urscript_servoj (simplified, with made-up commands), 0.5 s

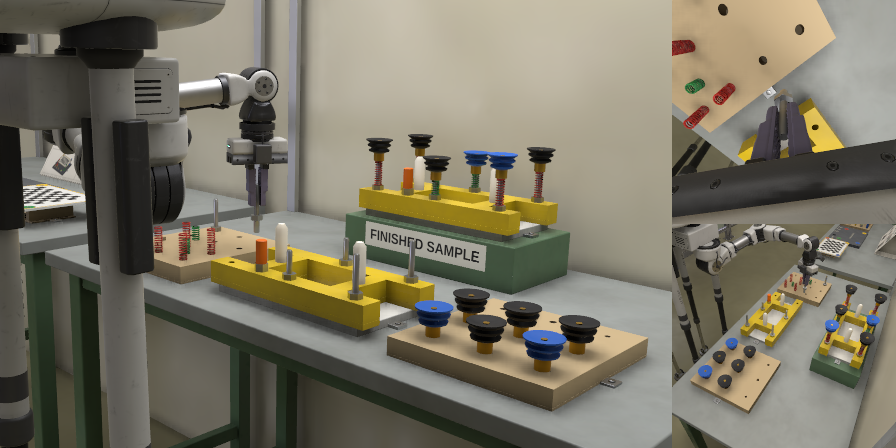R joints -81 100 81 98 79 97 95, 681 261 108, 0 1 -100, 92 -40 0, 9. Torso joints 617. Base. Camera -397 -976 407, 71 67 -21, 69 -72 2
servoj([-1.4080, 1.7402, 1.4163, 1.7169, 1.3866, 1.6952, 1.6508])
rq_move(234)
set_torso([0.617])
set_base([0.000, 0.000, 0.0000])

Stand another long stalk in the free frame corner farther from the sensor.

servoj([-1.3269, 1.7431, 1.4221, 1.8693, 1.3642, 1.6584, 1.4197])
rq_move(255)
set_base([0.000, 0.000, 0.0002])
